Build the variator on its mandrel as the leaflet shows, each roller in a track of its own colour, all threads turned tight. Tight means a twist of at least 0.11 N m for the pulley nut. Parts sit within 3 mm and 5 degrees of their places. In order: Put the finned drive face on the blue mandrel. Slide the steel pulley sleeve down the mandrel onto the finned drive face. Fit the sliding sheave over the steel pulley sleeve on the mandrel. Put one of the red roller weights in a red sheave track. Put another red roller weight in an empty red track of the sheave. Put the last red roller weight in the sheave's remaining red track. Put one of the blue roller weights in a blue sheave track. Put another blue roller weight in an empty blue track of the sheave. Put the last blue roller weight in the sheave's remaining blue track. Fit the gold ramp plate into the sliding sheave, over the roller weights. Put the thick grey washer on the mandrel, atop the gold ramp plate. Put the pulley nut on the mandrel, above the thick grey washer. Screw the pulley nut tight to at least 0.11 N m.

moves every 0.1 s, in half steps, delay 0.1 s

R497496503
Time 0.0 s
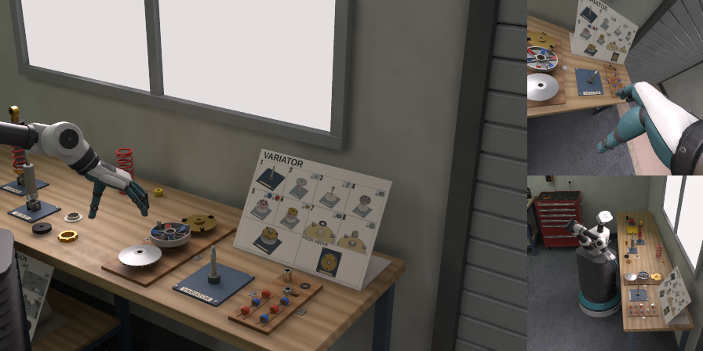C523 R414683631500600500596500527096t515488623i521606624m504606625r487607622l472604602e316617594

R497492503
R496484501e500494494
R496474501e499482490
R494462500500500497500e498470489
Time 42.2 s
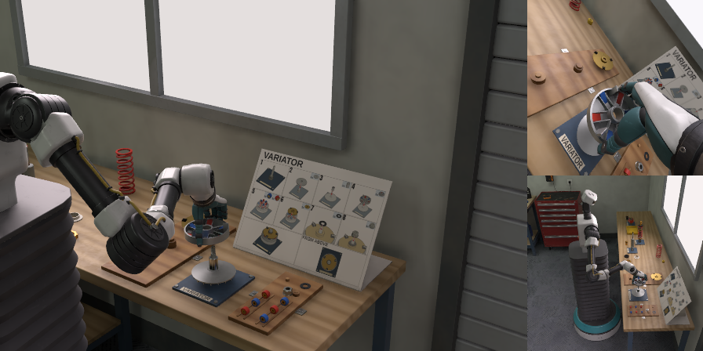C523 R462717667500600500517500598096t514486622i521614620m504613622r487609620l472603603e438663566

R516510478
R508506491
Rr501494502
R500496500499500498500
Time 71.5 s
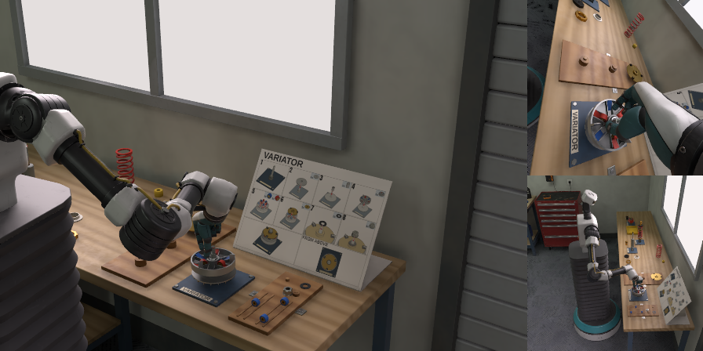C523 R463722662502600500466501594015t515526624i515568625m507544572r490540562l478539556e445656568

R586464492498540489500m500500502r500500502
R597496484498550486500r500500502l500500501
R595516475500552484500r500500502
R587532469500554484500r500500502l500499501
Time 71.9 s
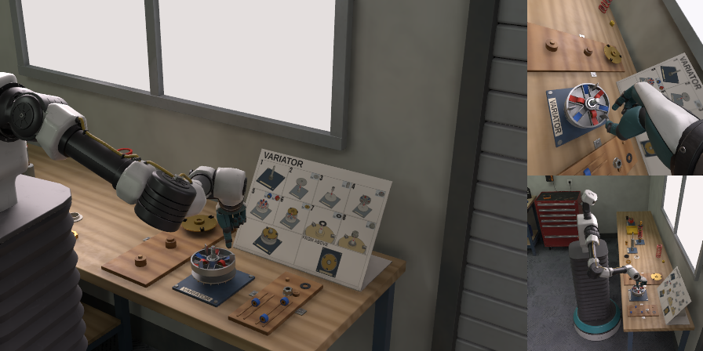C523 R481719659509600497496503600014t515527624i515567625m507544574r490540565l478540558e449646566

R581540461498556483500
R574546457498556483500
R573552450497556481500l501500501
R572558442498554483500
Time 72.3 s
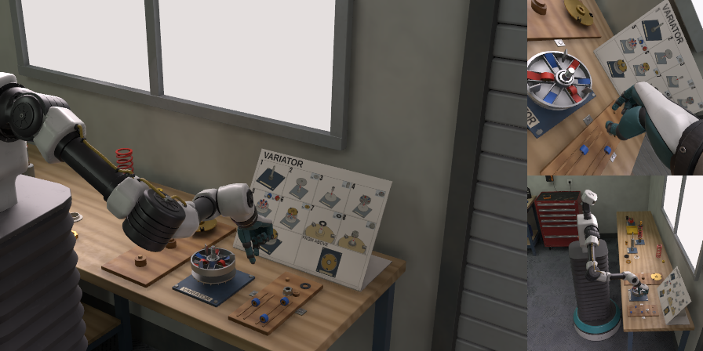C523 R497728651518598491533503594014t515527624i515567625m507544574r490540566l478539559e442658565

R567560436497550484500
R554554440498536489500
R537544449498522491500
R520526469499512496500
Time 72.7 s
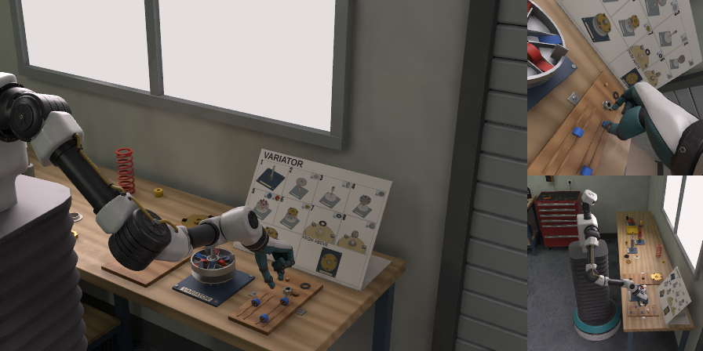C523 R508739639522596485556500583014t515527624i515567625m507544574r490540566l479539560e436667567

R508512485
hold
hold
hold
R502510496t500504500i500496500
